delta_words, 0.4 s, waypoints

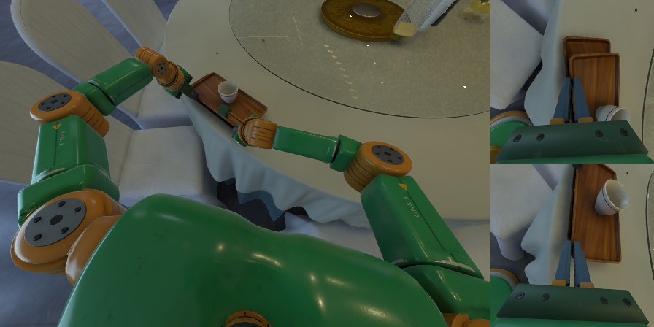R -24 441 341, -26 73 63, 63 -37 68, 5. L -186 440 488, 13 86 50, 60 -46 65, 5. Camera 488, 0 90 43, 100 0 0

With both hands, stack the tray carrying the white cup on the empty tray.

R left 26 down 11 away 27 tipaway 1 tipleft 1 close 5 L left 27 down 13 away 28 tipaway 0 close 5
